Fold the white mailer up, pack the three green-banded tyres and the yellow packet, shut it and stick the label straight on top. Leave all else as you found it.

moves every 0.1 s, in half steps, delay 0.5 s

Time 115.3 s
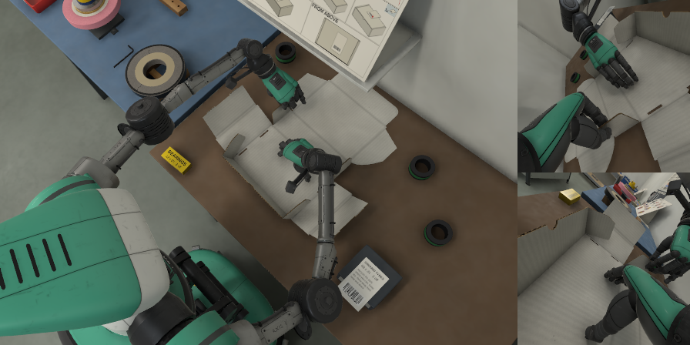C568 R498794370500600502434498575096t515491622i521606624m504607625r487607622l472604602e508745271 L491780416510599510430500571000t515464624i519451625m505450625r488454621l472412610e410727378

R501512497
R501500497t500501501
R500492500t500497501 L500502504
R495486496493498497500t500496500 L493502500500498500500
R490482487496496498500 L482502490500496500500
R487486482499496498500m501500499 L472502482500494500500
R484492482500496500500e511496484 L470502481500494500500e436512522
R482494483500496500500 L471502480498494501500
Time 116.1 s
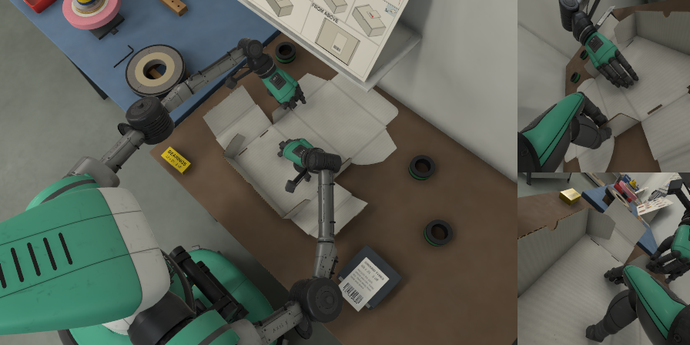C568 R498793370500600500434500575096t515492623i521606624m503608625r487607622l472604602e509745271 L491780416510599509430501571000t515464624i519451625m505450625r488454621l472412610e409727378

R482496483500494500500 L471502480498494501500
R481502481498494501500 L471502480500494500500
R480502482498494501500 L472502482500494500500
R484502486500494500500 L480502486
R494506494 L491504494
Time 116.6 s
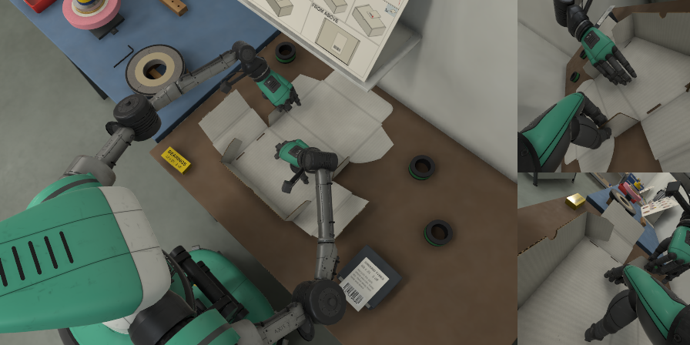C568 R495790367502600498432503573096t515488623i521606624m504606626r487607622l472604602e511744269 L486780414510599510427500569000t514464624i518451625m505450625r488454621l472412610e397730383

R500514500
R500524500
R500528500 L500502500
R500530500
R502532499
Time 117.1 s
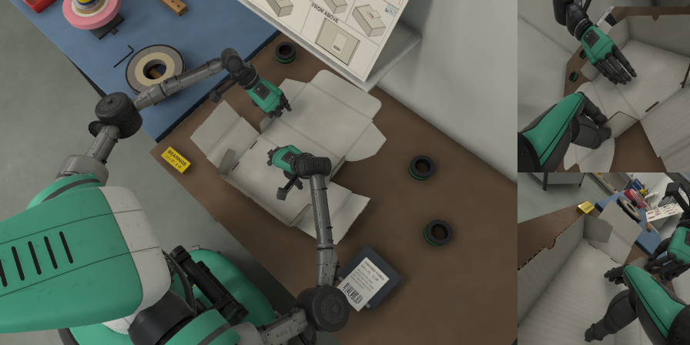C568 R491790362502600498428503570096t515488623i521606624m504606625r487607622l472604602e512745266 L480780409509599511424500565000t514463624i518451625m505451625r488454621l472412610e385732385

R501530497
Rm499502502
hold
Rt501500500
Rm498503503
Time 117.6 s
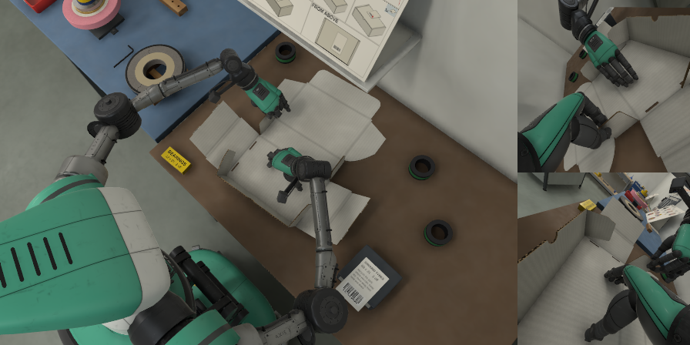C568 R490794363501600500428501569096t515488623i521606624m505605624r487607622l472604602e511747265 L479780408509599511424500565000t514463624i518451625m505451625r488454621l472412610e385732385

hold
Rm498504503
Li501513495l501498499
Rm497505502
Rt501501500
Rt501502500
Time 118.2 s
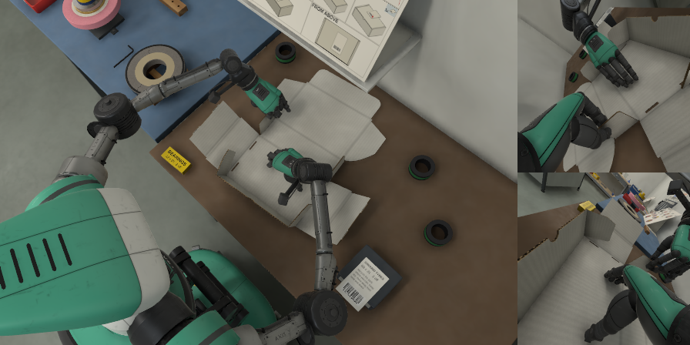C568 R490794363500600502428498569096t515488622i521606624m505605624r487607622l472604602e511747265 L479780408509599511424500565000t514463624i518451625m505451625r488454621l472412610e385732385

Rt501503500m497506500
Rt501504501
Rt501503501
hold
Rm497506500
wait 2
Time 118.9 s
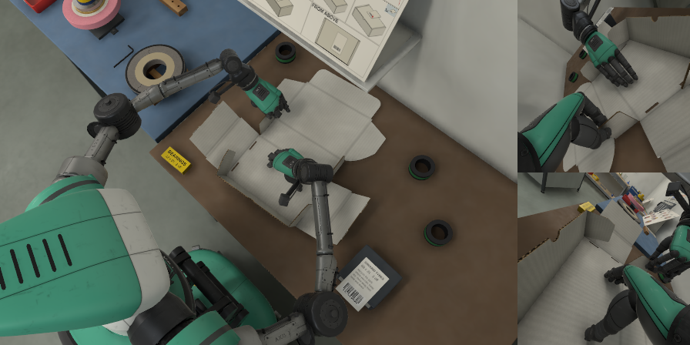C568 R490794362499600503428497569096t515489622i521606624m504605626r487607622l472604602e511747264 L479780408509599511424500565000t514464624i518451625m505451625r488454621l473413610e385732385

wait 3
R498522501m496507500
R498514501490502495500
R493514500491506496500 L499504503498502501500
R485514498492508495500t500499500 L498504501500506500500
R482514494493510497500t499497500m499504501 L500504500500510500500
R480514494493510497500t499496500m500504501 L499504498500510500500
R480514494493510497500m501501501 L499504498500508500500
R481516493493508497500 L499502498498508501500
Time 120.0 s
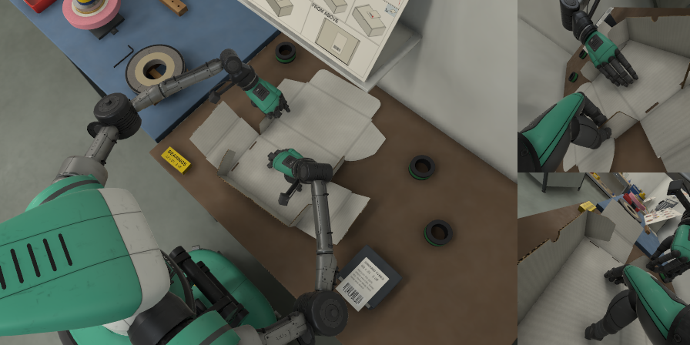C568 R490794362500600501428499569096t516491623i521606624m504607625r487607622l472604602e511747265 L479780408509599511424500565000t514464624i518451625m505451625r488454621l473413610e385732385

R491522496m502498500
R499528498493498497500m503496501
R501528497m503495501
Rm504494502
Rm504493502 L501504502
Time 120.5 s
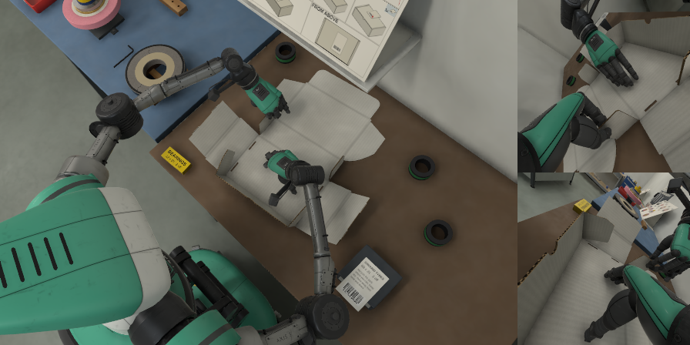C568 R487794361500600501435500576096t515487623i521606624m499612625r487607622l472604602e512748262 L479780408510599510428500570000t514464624i518451625m505451625r488454621l473413610e386732385

Rt499502501m505492503
R500526496t499503501m505491503
R499524491i500499500m505490503
R491508473491494496500m506490503
R482494450491492496500t498503501m506488504
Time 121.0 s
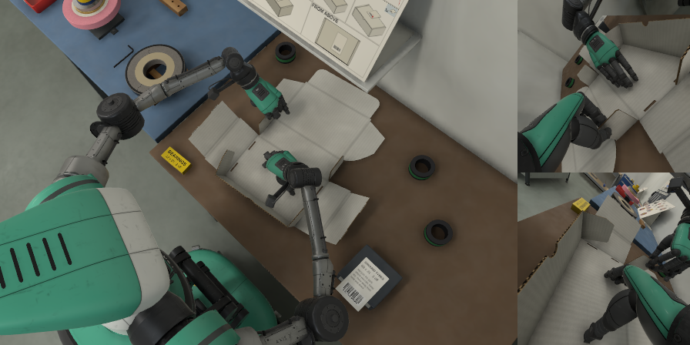C568 R486794361500600502436499577096t516486622i521606624m500611624r487607622l472604602e511749261 L479780408510599509430500571000t514464624i518451625m505452625r488454621l473413610e387732385

R475492431492492498500m505488503e519492454
R469496425495494499500t500499500i500501500m503491502e518494445
R467500445497500499500m501496500
R466502471497506499500t501499500m499504499
R468502486498508501500m499506498
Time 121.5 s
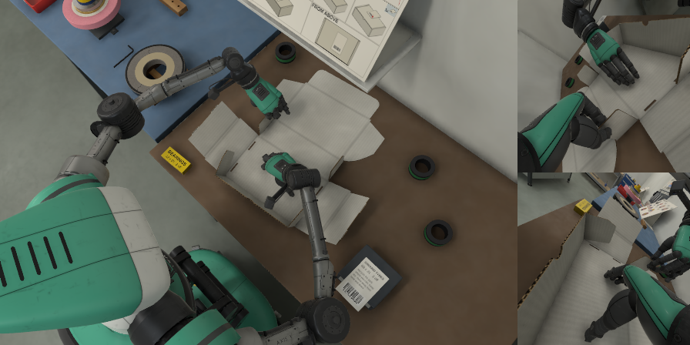C568 R485794358501600501435500576096t515488623i521605624m504609625r487607622l472604602e512749260 L479780408510599509430500571000t515464624i518451625m505452625r488454621l473412610e387732385

R470504490498510501500m498507498
R479502492498508501500m497505499
R494500501t502499500m498502500
R525498529500496500500t503499500
R554494558500488500500
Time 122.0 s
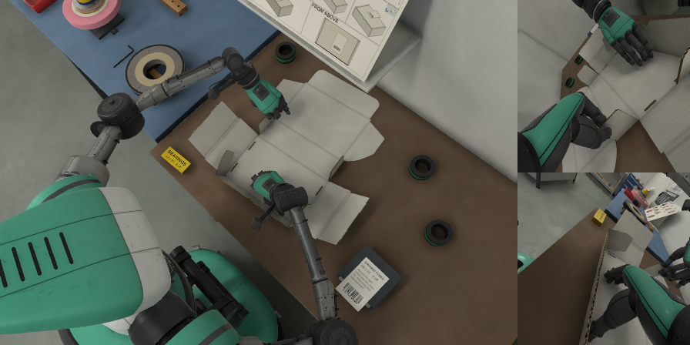C568 R477793345502600499435502576096t514488623i521606624m507601627r487607622l472604602e515748249 L479780408510599509430500571000t515464624i518451625m505452625r488454621l473412610e387732385

R567492572500486500500
R563494569500486500500t499500500 Lt501481492
R549504554500488500500t499500500
R535512538502492499500
R519524519
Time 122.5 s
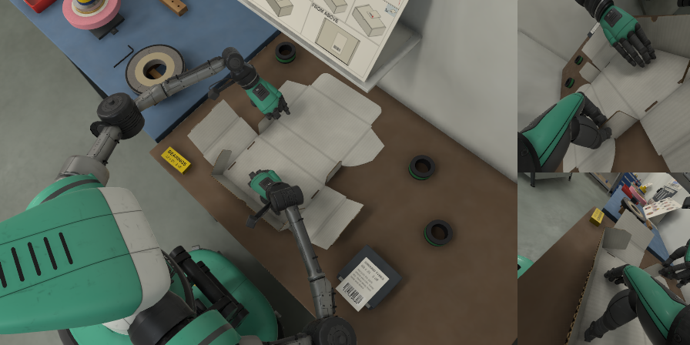C568 R477793348502600498436503577096t515488623i521606624m504606625r487607622l472604602e515749250 L479780408510599509430500571000t515464624i518451625m505451625r488454621l473412610e387732385

R508532505
R503532498m498500500
Rm497500501
hold
R502526499m496500502
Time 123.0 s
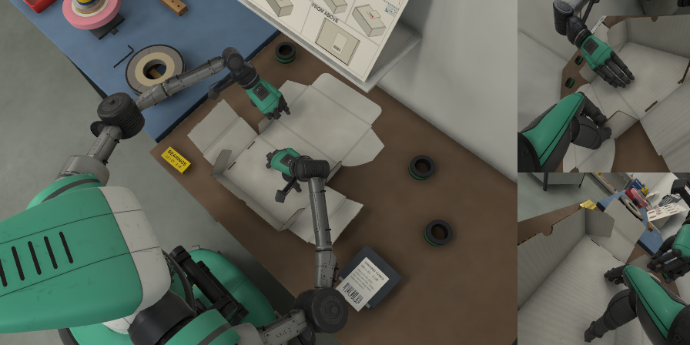C568 R490793363501600498428502570096t515488623i521606624m505607625r487607622l472604602e511746265 L479780408510599509430500571000t514464624i518451625m505451625r488454621l473412609e387732385

Rm496500503 L499502503500498500500
Rm495500503 L495500499501488497500
R503528498 L489498493502478496500
Rm494500503 L483494484504482495500
Rt500502501m494501503 L478492476504492495500t503482494
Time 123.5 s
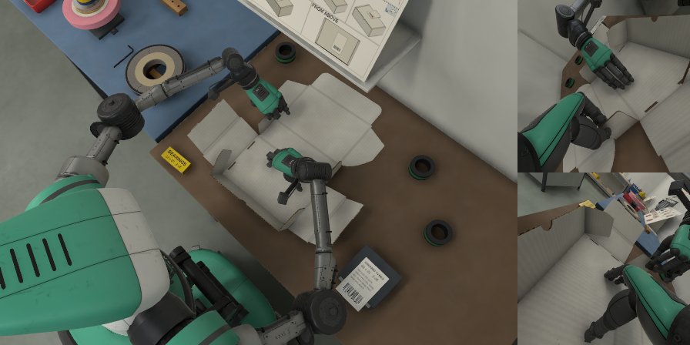C568 R490794363500600502428499569096t515487623i521606624m506606623r487607622l472604602e511747265 L479780408510599509430500571000t514464624i518451625m505451625r488454621l473412609e387732385

L477492470502498496500e451492504
Rm493501502 L479496466503500498500
L480502463505500497500t506481493l500499500
L481506460504498495500
Rm492501501 L481512460501494495500
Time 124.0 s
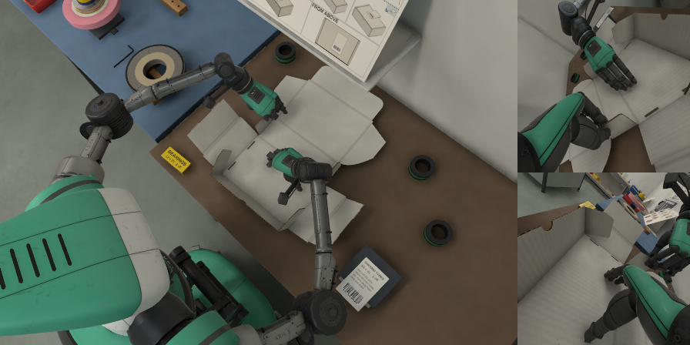C568 R490794363499600502428498569096t515487623i521606624m506606625r487607622l472604602e511748265 L477778405512598514422501563000t512463623i518451625m505450625r488454621l473412609e379732386

L480518463499488494500t507481493r500502499
Rt501502501m492502501 L479520466499486494500r501504498
L482522471500490496500
L490518483499494498500t509480493m500504498
L497514495497498499500
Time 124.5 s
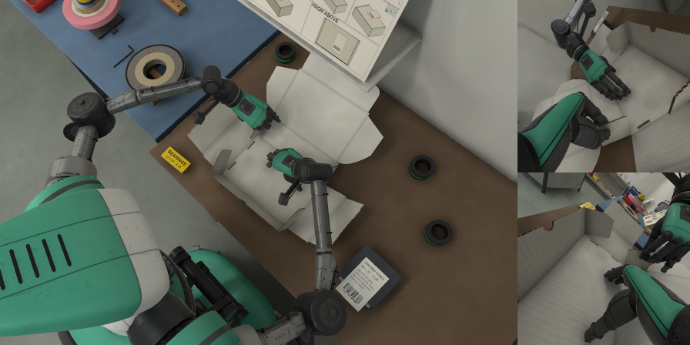C568 R490794363499600503428498569096t515487623i521606624m505606626r487607622l472604602e511748265 L472776396517596520421501562000t511464624i518451625m505451625r487452622l472411609e368731386

Rt502502501m495501501 L500510500
hold
R503522501490502495500t501506502i500493501m499496501r500497500l500498501 L500510500497500502500
R503488498490500495500t500510502i500487502m501490501r500492500l500494503 L500510500499498505500t510480492
R503446493492496495500t500512502i500485501m502486501r500488500l500492504e516466507 L500510500503498510500
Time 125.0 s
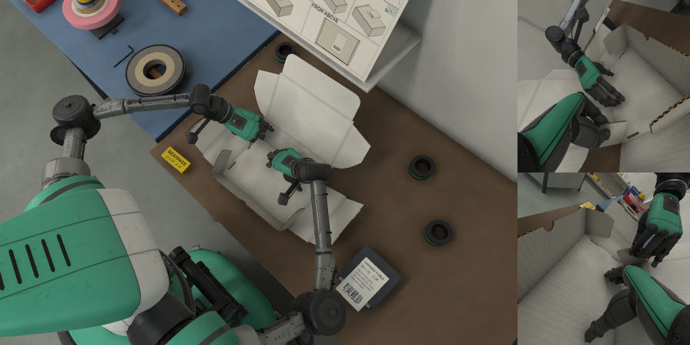C568 R490794363499600503428498569096t515487623i521606624m502607625r487607622l472604602e510748265 L468778389520595524416504554000t511464624i518451625m504452625r488452621l472411609e358731384

R491410482t500512500i500495500r500489500 L500510500505496511500
R481404465i500497499m501490499r500496500l500495502 L499510498505496511500
R483410457497500499500t500501499i500498499m501496499r500495500l500495502 L496508498505496511500
R499416456t500501500i500497500m500496500 L496508498505496511500
R525426452
R545434447 L498508501
